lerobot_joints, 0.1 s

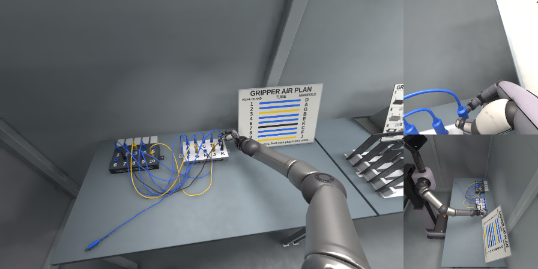R joints 68 42 83 60 40 -5 -64, 689 -167 77, 37 79 -49, 90 -44 -1, 3, tips 13 29 105, 13 51 106, 5 37 55, -8 36 49. Torso joints 826. Base. Camera 132 -11 680, 69 -7 -72, -11 -99 0
{"j1.pos": 68.1, "j2.pos": 42.3, "j3.pos": 82.6, "j4.pos": 59.9, "j5.pos": 40.1, "j6.pos": -5.0, "j7.pos": -63.5, "grip.pos": 3, "thumb_x.pos": 12.7, "thumb_y.pos": 28.8, "thumb_z.pos": 104.6, "index_x.pos": 12.9, "index_y.pos": 50.8, "index_z.pos": 105.9, "middle_x.pos": 5.3, "middle_y.pos": 37.3, "middle_z.pos": 54.8, "ring_x.pos": -8.2, "ring_y.pos": 35.8, "ring_z.pos": 49.2, "t1.pos": 825.6, "forward.pos": 0.0, "left.pos": 0.0, "turn_left.pos": 0.0}

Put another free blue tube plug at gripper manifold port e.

{"j1.pos": 67.2, "j2.pos": 41.6, "j3.pos": 82.9, "j4.pos": 58.5, "j5.pos": 39.9, "j6.pos": -5.7, "j7.pos": -63.7, "grip.pos": 0, "thumb_x.pos": 13.7, "thumb_y.pos": 35.8, "thumb_z.pos": 102.7, "index_x.pos": 13.9, "index_y.pos": 43.7, "index_z.pos": 104.0, "middle_x.pos": 5.3, "middle_y.pos": 37.3, "middle_z.pos": 54.4, "ring_x.pos": -8.2, "ring_y.pos": 35.8, "ring_z.pos": 49.3, "t1.pos": 825.6, "forward.pos": -0.1, "left.pos": 0.0, "turn_left.pos": 0.0}
